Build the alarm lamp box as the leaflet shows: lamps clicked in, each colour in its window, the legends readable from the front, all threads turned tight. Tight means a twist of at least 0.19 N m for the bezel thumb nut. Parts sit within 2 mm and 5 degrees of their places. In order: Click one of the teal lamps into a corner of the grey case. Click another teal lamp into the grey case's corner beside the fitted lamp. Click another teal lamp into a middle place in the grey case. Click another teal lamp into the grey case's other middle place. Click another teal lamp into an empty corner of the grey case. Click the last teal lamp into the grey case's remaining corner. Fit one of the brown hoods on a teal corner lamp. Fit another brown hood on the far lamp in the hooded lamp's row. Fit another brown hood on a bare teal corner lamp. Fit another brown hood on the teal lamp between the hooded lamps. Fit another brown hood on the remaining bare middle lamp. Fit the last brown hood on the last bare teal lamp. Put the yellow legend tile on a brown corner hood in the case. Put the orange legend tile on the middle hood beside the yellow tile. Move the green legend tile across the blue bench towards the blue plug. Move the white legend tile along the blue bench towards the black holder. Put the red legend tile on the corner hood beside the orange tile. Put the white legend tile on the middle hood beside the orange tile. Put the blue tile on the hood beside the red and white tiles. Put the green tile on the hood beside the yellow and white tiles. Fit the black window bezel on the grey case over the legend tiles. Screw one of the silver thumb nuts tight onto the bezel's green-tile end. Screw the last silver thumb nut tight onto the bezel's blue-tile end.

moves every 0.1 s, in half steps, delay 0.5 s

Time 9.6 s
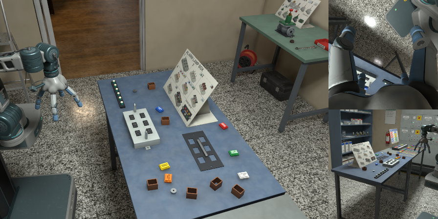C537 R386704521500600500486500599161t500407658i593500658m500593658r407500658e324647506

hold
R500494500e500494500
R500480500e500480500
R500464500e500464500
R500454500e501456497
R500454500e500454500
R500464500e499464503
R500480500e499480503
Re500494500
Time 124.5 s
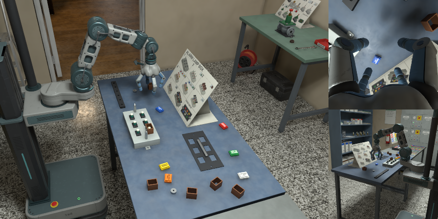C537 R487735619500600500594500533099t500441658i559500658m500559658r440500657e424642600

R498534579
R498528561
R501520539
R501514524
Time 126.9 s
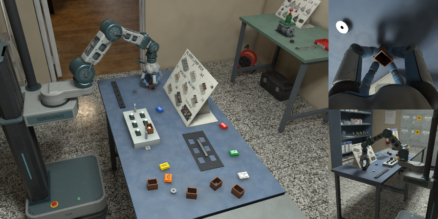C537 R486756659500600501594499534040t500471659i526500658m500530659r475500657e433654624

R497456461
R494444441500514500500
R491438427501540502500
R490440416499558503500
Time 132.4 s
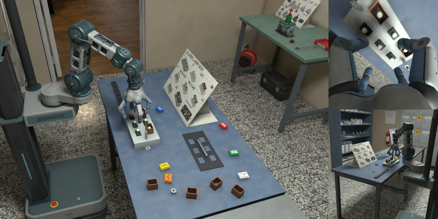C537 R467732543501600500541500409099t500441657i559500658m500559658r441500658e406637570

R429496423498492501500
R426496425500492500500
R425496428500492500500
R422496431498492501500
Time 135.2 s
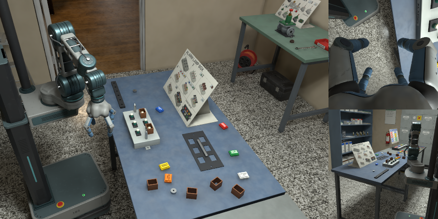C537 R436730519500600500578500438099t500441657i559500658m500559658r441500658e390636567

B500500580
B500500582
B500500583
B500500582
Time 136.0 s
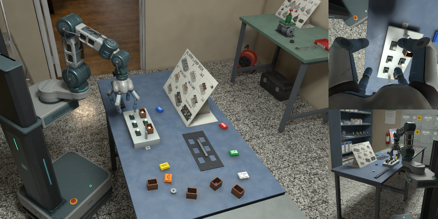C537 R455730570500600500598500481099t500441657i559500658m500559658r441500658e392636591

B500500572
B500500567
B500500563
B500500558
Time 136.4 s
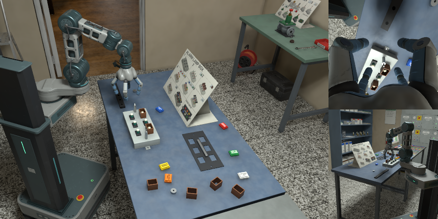C537 R455730598500600500600500506099t500441657i559500658m500559658r441500658e388636603

B500500553
B500500547
B500500540
B500500533
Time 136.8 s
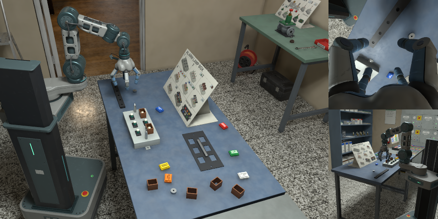C537 R449730622500600500596500527099t500441657i559500658m500559658r441500658e383636613

R501498497 B500500526
B500500520
B500500512
R502500499500502500500 B500500505
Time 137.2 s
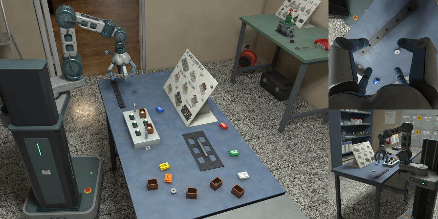C537 R442730637500600500591500541099t500441657i559500658m500559658r441500658e378636619

B497500501
R500500500 B491500501
R499500498 B484500502
B477500504
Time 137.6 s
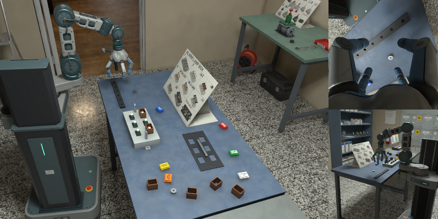C537 R438729643500600500589500547099t500441657i559500658m500559658r441500658e375636621

B471500505
B465500506
B460500507
B454500508
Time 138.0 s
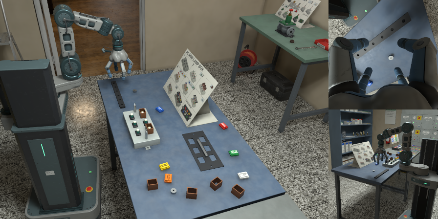C537 R439729640500600500589500546099t500441657i559500658m500559658r441500658e376636617

B449500509
B444500510
B440499511
B437499511
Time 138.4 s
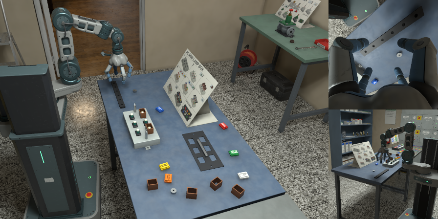C537 R440729627500600500588500548099t500441657i559500658m500559658r441500658e378636603

B434499510
B432500509
B430499511
B429499512
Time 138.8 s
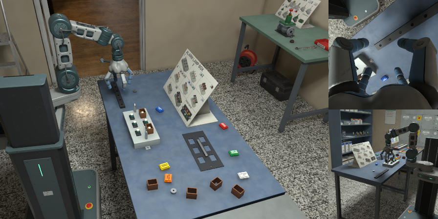C537 R443729605500600500586500550099t500441657i559500658m500559658r441500658e381636580

B429499512
B429500510
B430499511
B432499512
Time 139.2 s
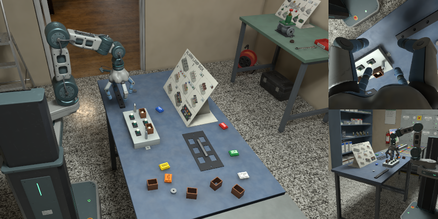C537 R447729579500600500585500553099t500441657i559500658m500559658r441500658e387636551

B435499511
B438500509
B441500509
B445500509
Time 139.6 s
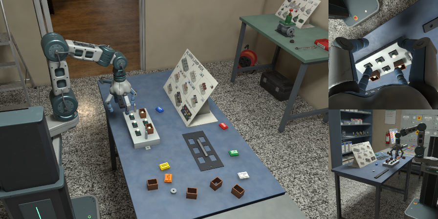C537 R453729551500600500583500556099t500441657i559500658m500559658r441500658e394636522

B449499509
B454500508
B460500506
B466500505
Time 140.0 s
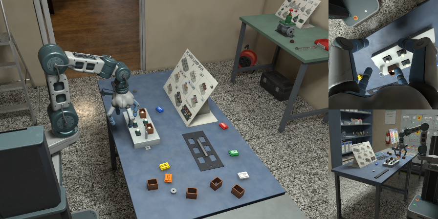C537 R459729527500600500581500558099t500441657i559500658m500559658r441500658e400636496

B472500505
B479500504
B486500503
B492500501
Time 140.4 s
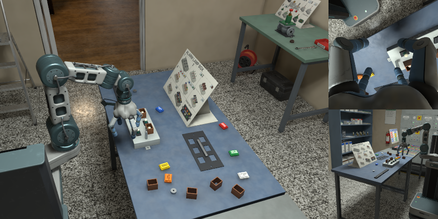C537 R464729509500600500580500560099t500441657i559500658m500559658r441500658e406636477

hold
hold
hold
R513500480500508500500 B500500500
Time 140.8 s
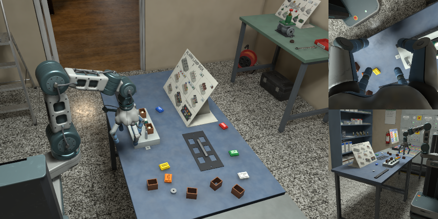C537 R466729501500600500579500562099t500441657i559500658m500559658r441500658e409636468

R527500460500514500500
R541502438500518500500
R550506425500518500500
R555514416500516500500
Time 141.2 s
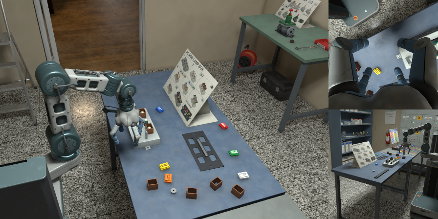C537 R466729501500600500579500562099t500441657i559500658m500559658r441500658e409636467

R556520415500516500500
R554530418500518500500
R551540422500518500500
R549550427499518498500
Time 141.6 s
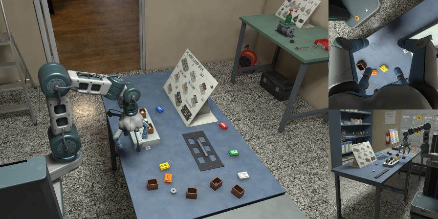C537 R474730489500600500586500552099t500441657i559500658m500559658r441500658e413636464

R544554434499518498500
R532550451499518498500
R521540465499516498500
R515528480499516498500
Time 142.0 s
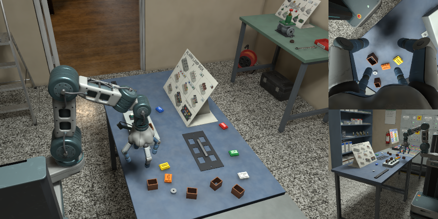C537 R486736472499600500591500541099t500441657i559500658m500559658r441500658e424637460

R509518487500516500500
R504508494500512500500
hold
hold
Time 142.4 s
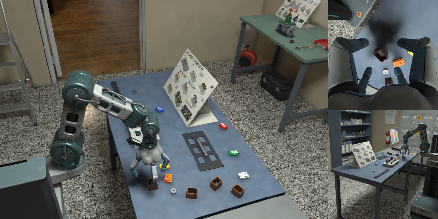C537 R493747461500600500596500529099t500441657i559500658m500559658r441500658e435639457

hold
R500500500
R502506499t500512500i488500500m500488500r512500500
R504518498
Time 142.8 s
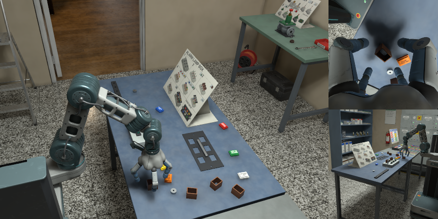C537 R494749459500600500598500521099t500441657i559500658m500559658r441500658e437640456

R505526497t500512500i488500500m500488500r512500500
R504530498t500512500i487500499m500487499r512500499
R502524499t500512500i487500500m500487500r513500500
R502516499t500512500i487500500m500487500r512500500
R499508498t500512500i488500500m500488500r512500500
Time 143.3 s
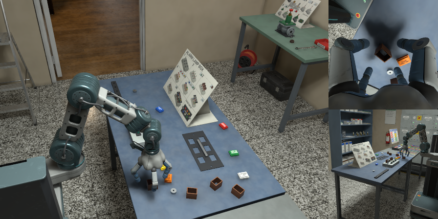C537 R495751459500600500598500521083t500450657i552500658m500552658r448500658e439640456

Rt500512500i487500500m500487500r512500500
Rt500512500i487500500m500487500r512500500
Rt500501500i495500500m500498500r506500500
Rt500503498i498500498m500494497r502500498
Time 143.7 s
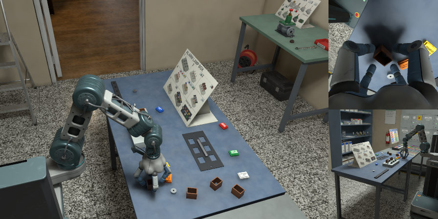C537 R496756459500600500598500521055t500464657i537500658m500537658r462500658e442642457

R501500502t500505497i498500497m500491495r502500497
R499494503t500505497i497500497
R495484504t500508497i494500498m500488496r505500498
R483468515500496500500t500508498
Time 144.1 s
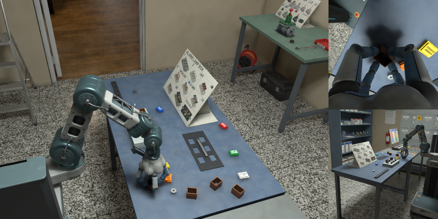C537 R495756459500600500598500521040t500472659i525500658m500531660r474500658e442642456

R467450532500488500500i495500499
R454438551500470500500
R448434563500448500500
R448438572500432500500
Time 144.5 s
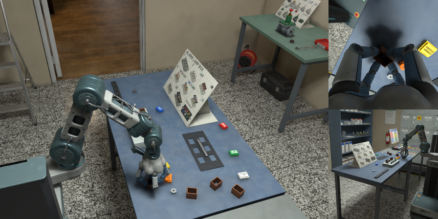C537 R495755459500600500598500521040t500472657i524500656m500530658r475500655e441642457

R448444581499428503500
R452450590499426503500e454496507
R458460596501426502500i498500499
R464472600501426502500
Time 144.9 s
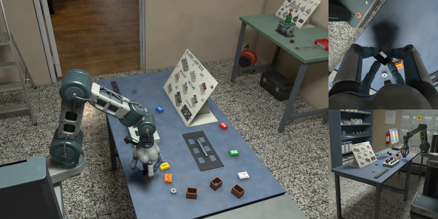C537 R487743468501600500591499541039t500472658i523500656m500530658r477500655e427637460

R469482606500428500500
R478494611500428500500
R487504611501428502500
R498514610501426502500
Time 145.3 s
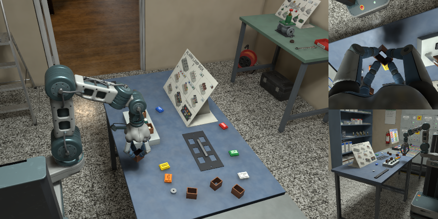C537 R476732487500600500557500582039t500472658i523500656m500530658r477500655e416636462

R504524609502426499500t500508497r502500500
R509528596502444499500
R513526576502472499500
R513520554
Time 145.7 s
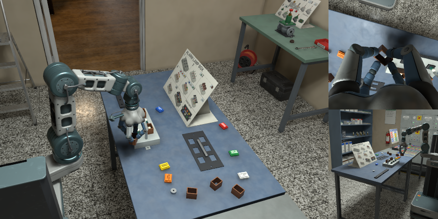C537 R471730509500600500508500600039t500472658i523500656m500530658r477500655e418637470

R509514536
R505508520i499501500m500487495
hold
hold
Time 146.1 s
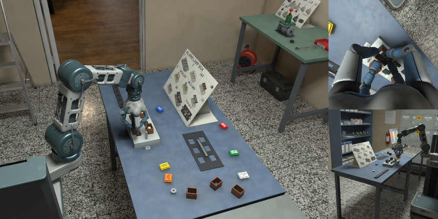C537 R472735529499600499468501595039t500472658i523500656m500530658r477500656e426641483

hold
hold
hold
R504506498
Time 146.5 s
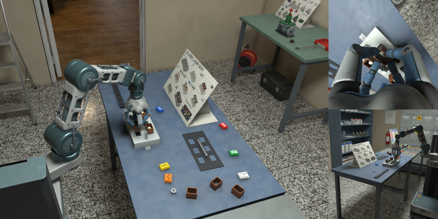C537 R474737535500600500468500595039t500472658i523500656m500530658r477500656e428643487

R504512500
R504520500
R503524501
R500520500
R500514500
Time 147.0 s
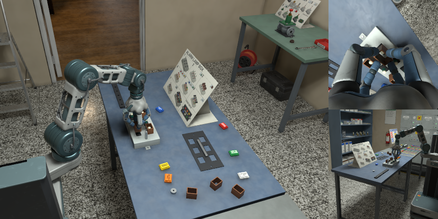C537 R474738534500600500468500595039t500472658i523500656m500530658r477500656e428643487

R498508501
R498508501
R500508500
R500508500
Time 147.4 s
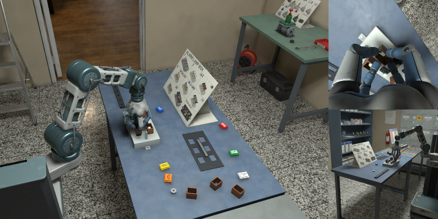C537 R474742535500600500468500595039t500472658i523500656m500530658r477500656e430644488

Ri498501499r502501499
Ri498501499r502501499
Ri498501499r502501499
Ri498501500r502501500
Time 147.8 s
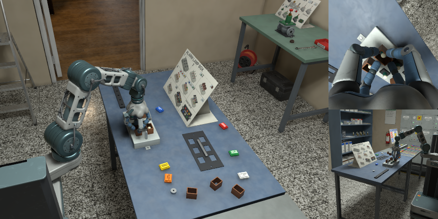C537 R474744535500600500468500595039t500472658i523500656m500530658r477500656e430645489

Ri498501500r502501500
Rt500504499i499500500m500493498r501501500
R500500500t500500499i500500499m500499500r500500499
Rt500498500i502500500m500502500r498500500
R500500500t500496500i504500500m500504500r496500500
R500490500t500490500i512500500m500510499r488500501
R500472500t500478499i524500500m500521498r475500501
R478460504500504500500t500473499i532500501m500526499r469500501
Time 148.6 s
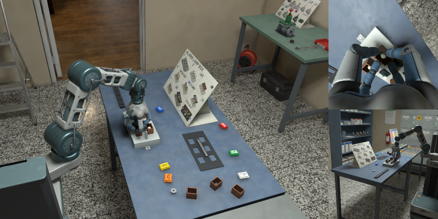C537 R474744535500600500468500595041t500471658i523500656m500531659r476500656e430645489

R440460509500512500500m500520500
R409466513500518500500m500511500r486500500
R401472515500518500500t500497500r494500500
R401478515498518501500
R401482515498520501500
